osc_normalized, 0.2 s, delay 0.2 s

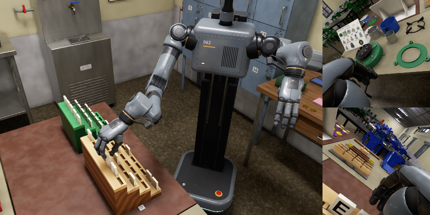R 754 -297 220, 21 -16 -96, 76 -59 27, 16, tips 16 30 123, 25 63 124, 6 63 124, -13 40 67. L 519 277 380, 0 0 -100, -100 0 0, 96, tips 17 13 122, 29 -106 123, 6 -107 125, -18 -107 121. Camera 1431 130 954, -79 -26 -56, -32 95 1

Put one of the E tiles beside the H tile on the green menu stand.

[-0.001, -0.002, -0.081, 0.000, 0.000, 0.000, 0.80, -0.001, 0.027, 0.000, 0.003, -0.028, 0.000, 0.000, -0.029, 0.000, 0.000, 0.000, 0.000, 0.000, 0.000, 0.000, 0.000, 0.000, 0.000, -1.00, 0.000, 0.000, 0.000, 0.000, 0.000, 0.000, 0.000, 0.000, 0.000, 0.000, 0.000, 0.000]
